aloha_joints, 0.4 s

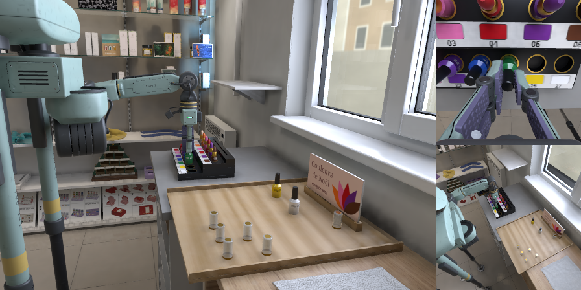R joints -104 97 80 108 -100 -97 -6, 529 356 86, 0 0 -100, 1 -100 0, 14. Torso joints 610. Base. Camera 390 -801 402, 21 95 -25, 98 -21 2
[-1.820, 1.695, 1.392, 1.887, -1.748, -1.700, -0.099, 0.11, 0.610, 0.000, 0.000, 0.000]

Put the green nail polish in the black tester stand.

[-1.821, 1.683, 1.405, 1.895, -1.733, -1.692, -0.102, 0.08, 0.610, 0.000, 0.000, 0.000]
